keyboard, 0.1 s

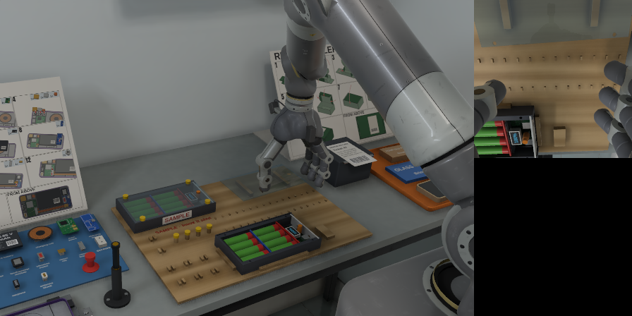R 168 635 1117, 1 100 0, 89 -1 45, 103, tips 0 -64 177, 30 62 179, 0 62 179, -30 62 178. Camera 720, 3 47 88, 100 -7 0

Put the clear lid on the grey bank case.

> a2 w13 e10 z9
